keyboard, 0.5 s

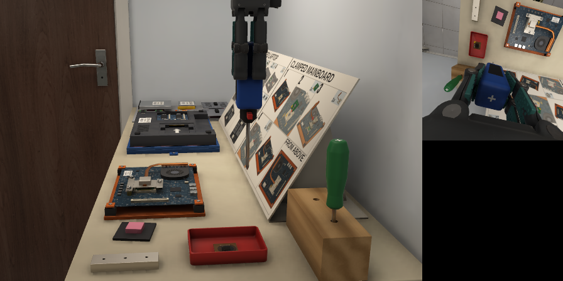R 62 77 752, 1 100 0, -1 0 100, 42. Base. Camera 365, 0 26 97, 100 0 0

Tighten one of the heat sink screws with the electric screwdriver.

> a110 f1 w43 q2 x6
